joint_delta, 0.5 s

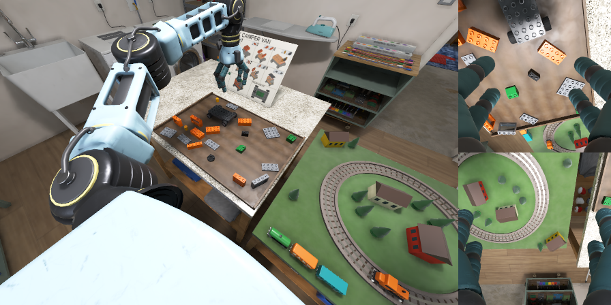R joints 132 6 -120 29 -49 115 111, 546 -164 1301, 0 0 -100, 0 100 0, 112, tips 19 -66 131, 19 66 131, -19 66 131, -19 -66 131. L joints 108 49 -101 53 -79 98 -14, 569 421 1088, 0 -6 -100, 95 -32 2, 74, tips 19 45 131, 19 -45 131, -19 -45 131, -19 45 131. Torso joints 716. Base. Head 40 53. Camera 112 50 1408, 46 39 -80, 64 -76 0

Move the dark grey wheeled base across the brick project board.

R500505500509500496503500i500500500m500500500 L400560582497404471642501t500500500i500500500m500500500r500500500 T502 B500500500
